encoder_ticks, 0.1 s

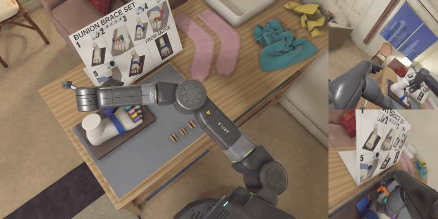R joints 119 20 -102 56 72 -111 116, 669 -259 111, 1 0 -100, 5 -100 1, 50, tips 14 14 124, 24 80 125, 6 79 126, -10 41 60, -22 39 55. L joints 45 63 -3 116 -80 49 -113, 526 227 238, 11 -97 -21, -99 -12 2, 96, tips 15 12 123, 21 -106 124, 4 -106 125, -13 -107 122, -28 -104 102. Torso joints 130. Base. Camera 277 48 1019, 20 -36 -91, -87 -49 0
3405,2272,892,2685,2866,788,3367,50,14,14,124,24,80,125,6,79,126,-10,41,60,-22,39,55,2562,2765,2009,3364,1132,2600,760,96,15,12,123,21,-106,124,4,-106,125,-13,-107,122,-28,-104,102,130,0,0,2048

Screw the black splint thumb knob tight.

3496,2344,830,2877,2888,835,3381,70,15,5,125,24,89,125,6,89,126,-10,40,65,-22,39,56,2562,2764,2008,3365,1131,2600,761,96,15,12,123,21,-106,124,4,-106,125,-13,-107,122,-28,-104,102,130,0,0,2048
